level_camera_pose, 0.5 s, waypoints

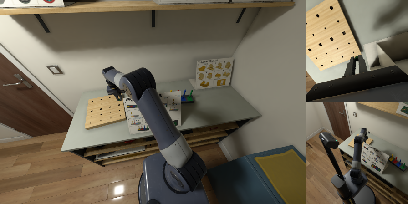R -253 572 522, 0 100 0, 98 0 18, 12. Base. Head -9 49. Camera 1598, 0 76 65, 100 0 0
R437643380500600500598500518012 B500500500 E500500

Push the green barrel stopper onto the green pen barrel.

R485643395501600500599499514000
